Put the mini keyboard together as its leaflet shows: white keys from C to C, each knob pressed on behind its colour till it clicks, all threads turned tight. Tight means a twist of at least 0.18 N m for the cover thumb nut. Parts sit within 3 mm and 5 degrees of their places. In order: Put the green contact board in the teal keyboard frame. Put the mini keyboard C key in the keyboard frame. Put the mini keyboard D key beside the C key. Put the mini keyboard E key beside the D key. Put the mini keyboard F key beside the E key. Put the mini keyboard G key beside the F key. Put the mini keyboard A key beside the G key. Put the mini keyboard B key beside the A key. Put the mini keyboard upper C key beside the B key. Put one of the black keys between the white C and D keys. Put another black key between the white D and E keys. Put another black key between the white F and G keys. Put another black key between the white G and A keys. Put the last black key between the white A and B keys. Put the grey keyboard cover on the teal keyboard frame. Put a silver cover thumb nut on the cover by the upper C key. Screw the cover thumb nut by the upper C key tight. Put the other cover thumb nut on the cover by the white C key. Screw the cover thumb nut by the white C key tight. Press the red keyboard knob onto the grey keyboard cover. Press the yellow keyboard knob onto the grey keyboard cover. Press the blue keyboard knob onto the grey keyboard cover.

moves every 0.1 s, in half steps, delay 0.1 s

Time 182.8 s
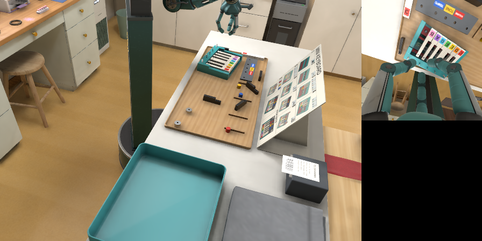C541 R568655604501600503455503411030t500477653i520512653m480512653e501624605

hold
hold
hold
R508500504497482493500t500495500i504502500m496502500
R518498506493462485500t500493500i506503500m494503500
R525498508488444476500
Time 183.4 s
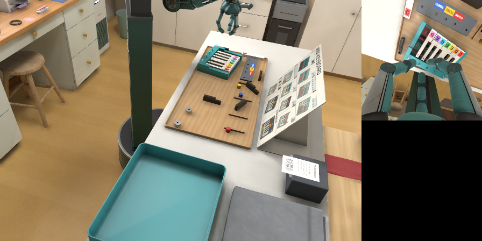C541 R569655605505600502464503407034t500475653i522513653m478513653e502623604

R530498509482430468500
R533498512475426463500
R534498511472426459500
R534500511467424460500
R536500512464424462500
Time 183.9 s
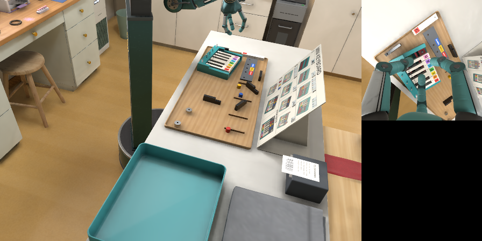C541 R579655607539592495528483405043t500470653i526515653m474515653e501623603

R538502513462426466500
R540504511459426471500
R543512512455424480500
R546522512453424487500
R546528512451424491500
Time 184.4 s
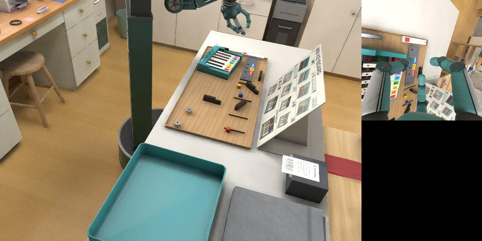C541 R591657610564577501570442459043t500470653i526515653m474515653e505624602

R547530513451424496500
R547532513451424503500
R546532512451424509500
R546532512453424518500
R544532513455426526500
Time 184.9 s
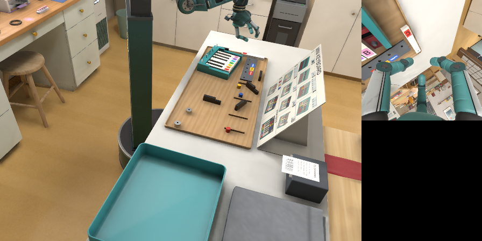C541 R603666614558581511571443542043t500470653i526515653m474515653e521623604

R543532512458430537500
R540532511462434546500
R534532511468440549500
R528534509475450546500
R518540506485468535500
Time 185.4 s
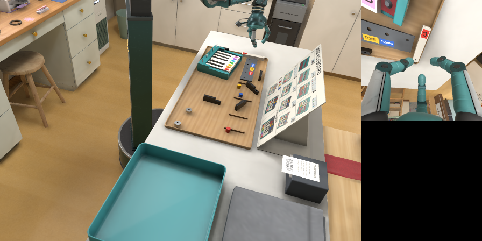C541 R612674617520598506543486589043t500470653i526515653m474515653e545616611

R507540502492486525500
R500526500496496514500
hold
hold
hold
